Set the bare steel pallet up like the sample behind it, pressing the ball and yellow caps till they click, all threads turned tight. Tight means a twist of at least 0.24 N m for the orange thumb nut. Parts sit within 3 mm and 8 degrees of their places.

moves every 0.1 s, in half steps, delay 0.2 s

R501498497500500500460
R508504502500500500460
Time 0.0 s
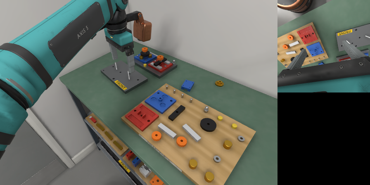C543 R479584379500600500442500581110

R522514507500500500460
R543530517500498500460
R565546524500498500467
R582560532
R592570537500498500500
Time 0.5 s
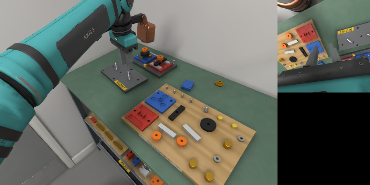C543 R485589382500600500441500581022

R599576539500496500500
R601578538
R600580536502496499500
R597582536
R591584535
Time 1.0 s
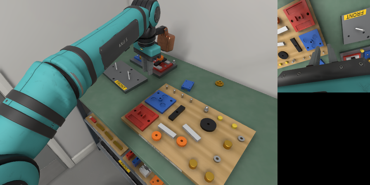C543 R506605391499600499439500580022

R586584534502498499500
R568576526
R548564518
R526542506500498500500
R511522502
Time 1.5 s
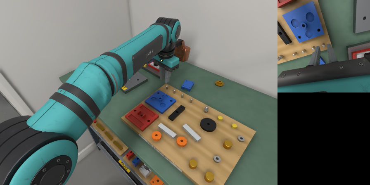C543 R523623398499600500438500579022

hold
hold
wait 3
R499494496
R498494494
hold
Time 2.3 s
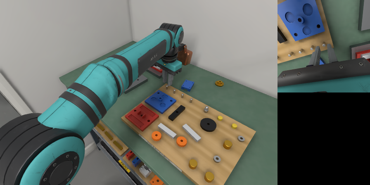C543 R525626399499600500438500578022

hold
R499496498
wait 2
R499512498
R497526499
R497536499
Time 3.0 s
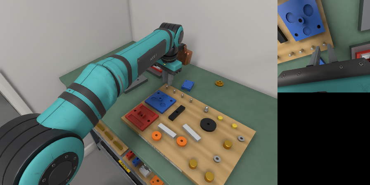C543 R525626398499600500438500578022

R499532498
R501524497
R501516497
hold
hold
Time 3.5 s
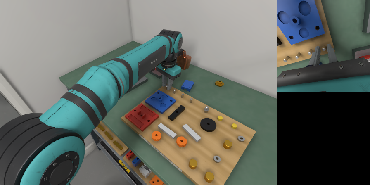C543 R524633399499600500438500578022

hold
R499498498502500499478
hold
hold
hold
hold
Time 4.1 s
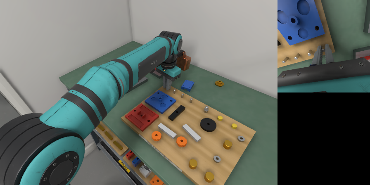C543 R524634399500600500438500578009

hold
R501478497
R496458501
R474436515
R450426534
R426428555
R411434568
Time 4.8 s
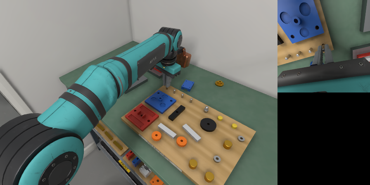C543 R523628400500600500438500578008

R401442574
R396448578
R394452579
R392458580
R392466580
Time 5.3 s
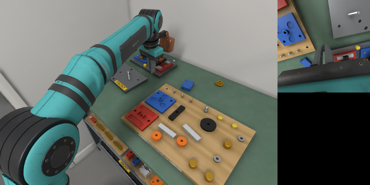C543 R503614416500600500438500578008

R391472581
R391478581
R389484582
R389494582
R389506582
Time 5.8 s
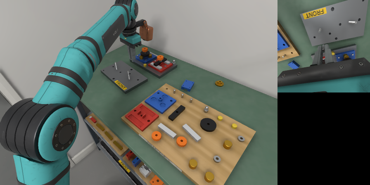C543 R479608434500600500438500578008

R394526579
R401546572
R421572558
R441590542500500500500
R469586521
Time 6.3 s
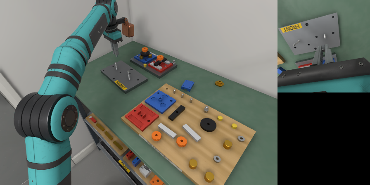C543 R458611450500600500438500578008

R486570507
R496540498
hold
hold
R499498498
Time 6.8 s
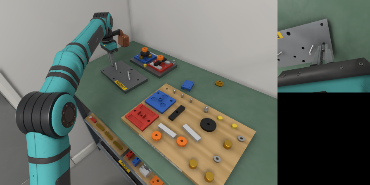C543 R451629455500600500438500578008

hold
hold
R501502497
R502510499
R502516499
R500516500
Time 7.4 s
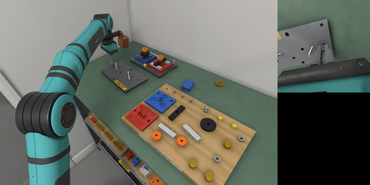C543 R450629455500600500438500578008

R499510498
hold
R501502497
hold
hold
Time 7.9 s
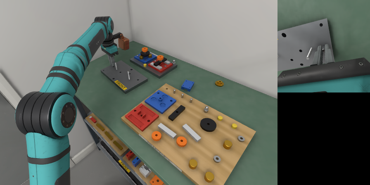C543 R451632456500600500438500578008

hold
hold
hold
R501494497
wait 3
R501502497
R501508497
R501510497
R501506497500500500510
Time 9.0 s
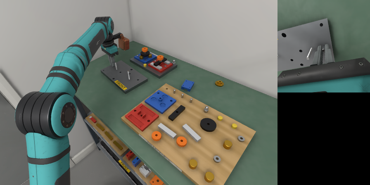C543 R451633456500600500438500578008

R501502497500500500509
hold
hold
hold
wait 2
R499478498
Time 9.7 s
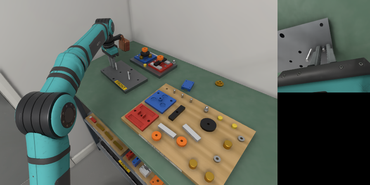C543 R451634456500600500438500578017

R501458497
R501424497
R506400491500500500504
R526392475
R553400454
R578422433
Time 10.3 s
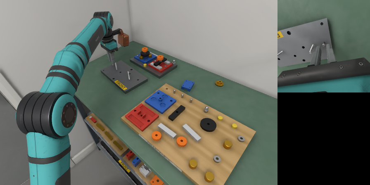C543 R451622455500600500438500578021

R593446420
R603466413
R606480411
R608490410
R608498410
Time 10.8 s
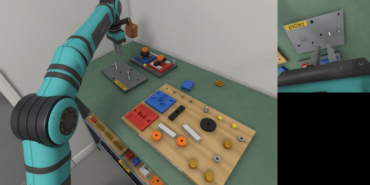C543 R470609441500600500438500578021

R608504410
R606506411
R605510409
R606514411
R606518411
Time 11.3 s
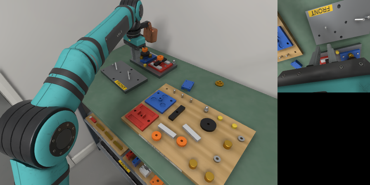C543 R491609424500600500438500578021

R605522412
R605528412
R602532412
R598540417
R589544425
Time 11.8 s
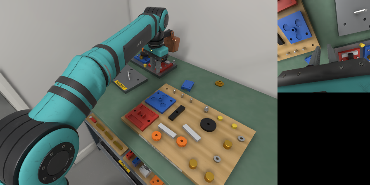C543 R516615404500600500438500578021

R569544441
R545542460
R523528477
hold
hold
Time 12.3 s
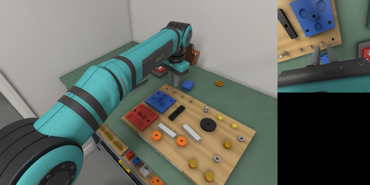C543 R532624391500600500438500578021

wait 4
R499498498
hold
hold
R499514498
R498528501
R498536501
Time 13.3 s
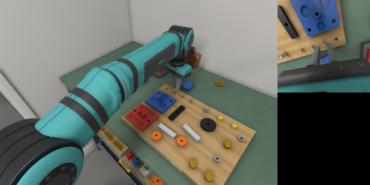C543 R533626390500600500438500578021

R499532498
R499522496
R499516496
hold
hold
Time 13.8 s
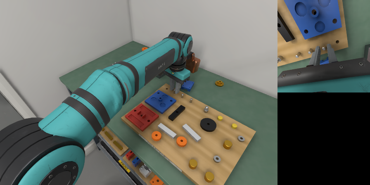C543 R532633391500600500438500578021

R499498498
R499498498500500500478
hold
hold
hold
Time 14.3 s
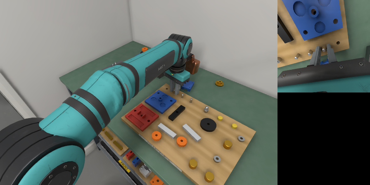C543 R532634391500600500438500578009

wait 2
R501480497
R496460501
R479436512
R454424529
R429428548
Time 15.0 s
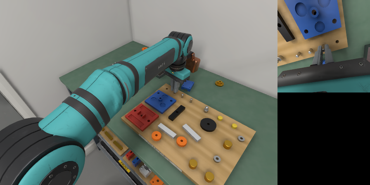C543 R532630391500600500438500578008

R409440562
R397456572
R392466576
R389474575
R387480576
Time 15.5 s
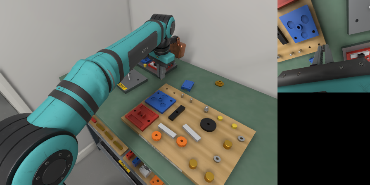C543 R513617405501600499438501578008

R387488576
R388494578
R388500578
R388504578
R388514578
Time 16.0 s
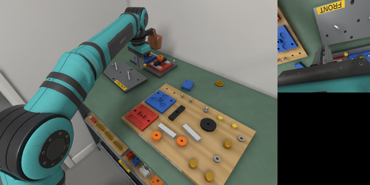C543 R489615422501600499438501578008

R391524574
R402542566
R417556556
R446562534
R472556516
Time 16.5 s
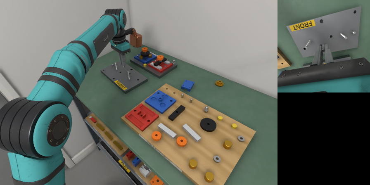C543 R466622438501600499438501578008

R491536501
hold
hold
hold
hold
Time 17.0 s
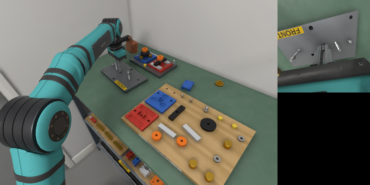C543 R463630440500600500438500578008

R501498497
R501502497
R501508497
R499512498
hold
R499504498
hold
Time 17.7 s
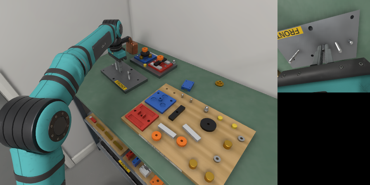C543 R463632440500600500438500578008

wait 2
R501504497
R501510497
R501510497
R501506497500500500510
R501500497500500500509
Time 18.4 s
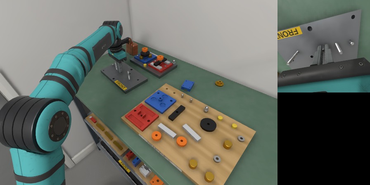C543 R463634440500600500438500578008

hold
hold
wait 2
R498480497
R499460496
R509432489
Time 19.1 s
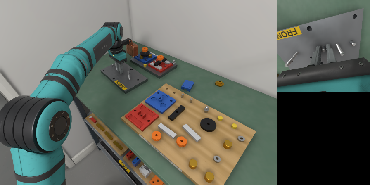C543 R463634440500600499438500578017

R524416479502500499504
R552420460
R575434440
R595454426
R603468421
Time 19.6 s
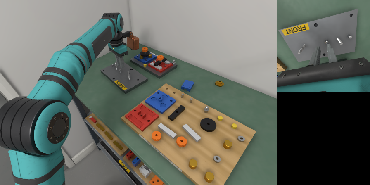C543 R467622437500600500438500578021

R607478418
R605486417
R605488417500500500500
R605494417
R607498416
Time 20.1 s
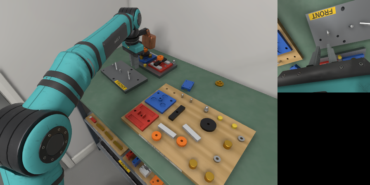C543 R489615421500600500438500578021

R607502416
R605506417
R605508417
R605512417
R605518419
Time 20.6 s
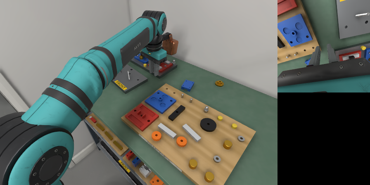C543 R514616402500600500438499578021

R600526423
R592532428
R568536444
R546534461
R523522480
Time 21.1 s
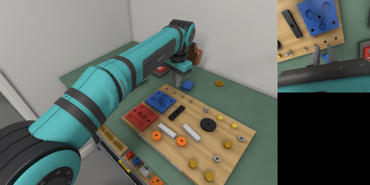C543 R534621387500600500438500578021

R509510489
hold
hold
hold
R499512498
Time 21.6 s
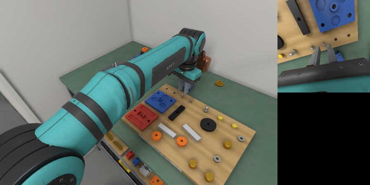C543 R540626382500600500438500578021

R502528499
R501536497
R501534497
R499524498
R499516498
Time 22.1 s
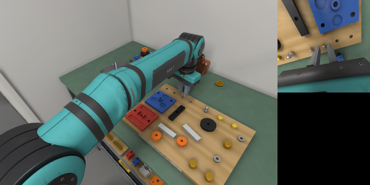C543 R540631382500600500438500578021

hold
hold
hold
R501496497500500500478
hold
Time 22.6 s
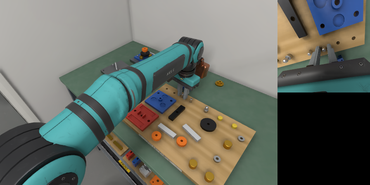C543 R540634383500600500438500578021

hold
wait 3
R499480498
R494462502
R472446519
R446444541
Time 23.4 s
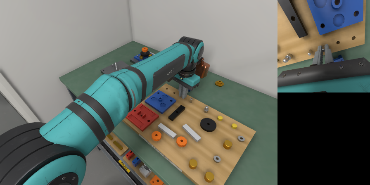C543 R540633383500600500438500578008

R420452564
R405464577
R397476584
R394484586
R393490584
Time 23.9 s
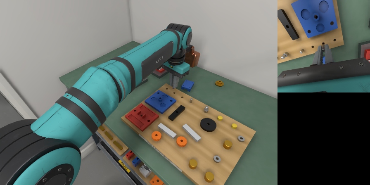C543 R529623392501600500438501578008

R393494584
R393496584
R392500587
R392506587
R393510584
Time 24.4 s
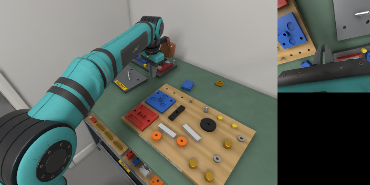C543 R503622413501600500438501578008

R398518581
R408524574
R428530558
R451534538
R473522518
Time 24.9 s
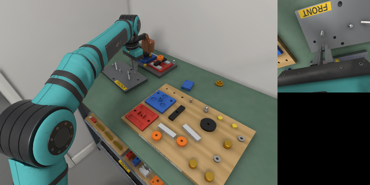C543 R483625430501600500438501578008

R489510505
hold
hold
hold
R499500498
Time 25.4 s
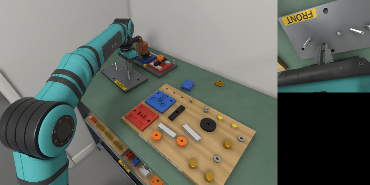C543 R477630435500600500438500578008

R501504497
R501510497
R499512496
R498508497
R499504498
hold
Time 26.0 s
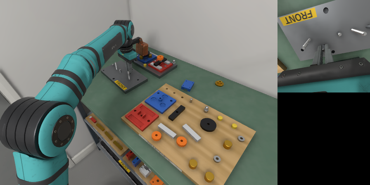C543 R477631435500600500438500578008

hold
R501496497
hold
R501500497
R501506497
R501510497
R501508497
R501504497500500500510
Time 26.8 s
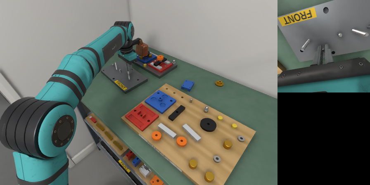C543 R477633435500600500438500578008

R501500497500500500509
hold
hold
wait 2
R499480498
R501462497
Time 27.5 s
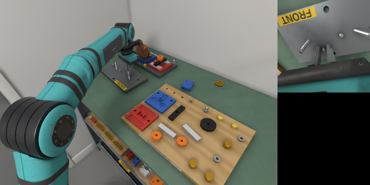C543 R477634435500600500438500578017

R508434490
R520418479500500500504
R546420457
R569434439
R589454421
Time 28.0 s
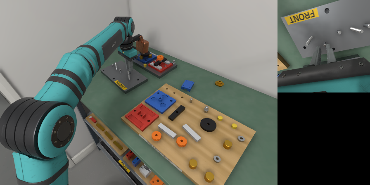C543 R478626434500600500438500578017

R594466414
R598478412
R600484413
R599490411
R599494411
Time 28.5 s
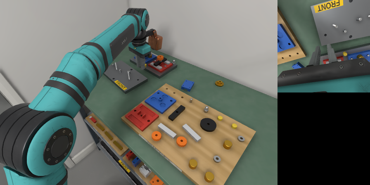C543 R498616417499600500438500578021

R598498412
R599502411
R599506411
R599508411
R598514412
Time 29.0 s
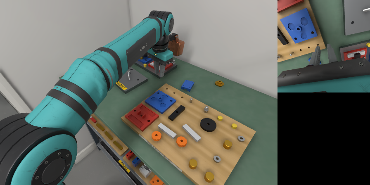C543 R520616398499600500438500578021

R597518415
R592524418
R584530424
R563536440
R541534460
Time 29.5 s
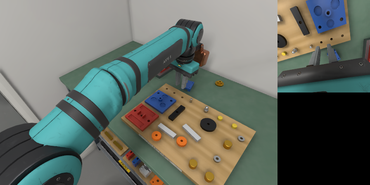C543 R539619382499600500438500578021

R520524479
hold
hold
hold
R499512498
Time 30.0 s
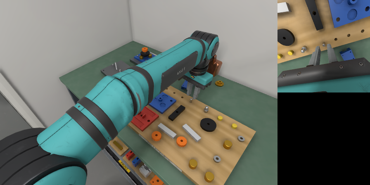C543 R548626374500600500438500578021

R499526498
R499536498
R501532497
R501524497
R501516497
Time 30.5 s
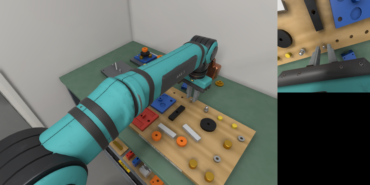C543 R548630374500600500438500578021

R499508498
hold
hold
R499496498502500499478
hold
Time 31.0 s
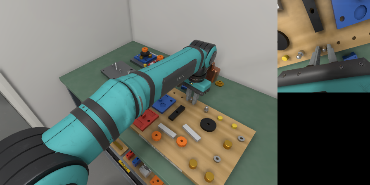C543 R548634374500600500438500578021

hold
hold
R501498497
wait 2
R501480497
R496460501
